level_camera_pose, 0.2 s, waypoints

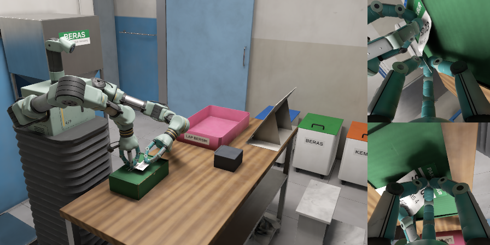R -232 722 1264, 7 100 4, -20 -3 98, 6, tips 0 -11 146, 9 5 146, -10 6 146. L -155 703 1257, -59 49 -65, 21 86 46, 0, tips 0 7 147, 6 -5 147, -6 -4 146. Base. Camera 1664, 0 38 93, 100 -1 0
R442680566507600504480497598006t500500500i500500500m500500500 L461676564441549435521586546000t500500500i500500500m500500500 B500500500

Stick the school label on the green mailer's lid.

R441685566508600505479497598008t500499501i502501501m499500500 Lt500492496i490508493m508506495 B499500500
